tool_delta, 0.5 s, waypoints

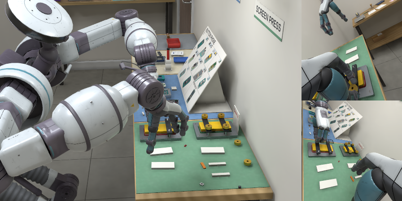R 33 674 1068, -1 100 0, 67 0 74, 119, tips 21 -14 152, 33 130 154, 9 130 154. L -16 778 1407, 1 100 -4, -31 5 95, 14, tips 25 -40 153, 34 -76 154, 8 -72 154. Camera 838, -1 45 89, 100 2 0

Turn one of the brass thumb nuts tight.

R500500500t500500500i500500500m500500500 L501499500500502533486t497472489i498514495m500511495
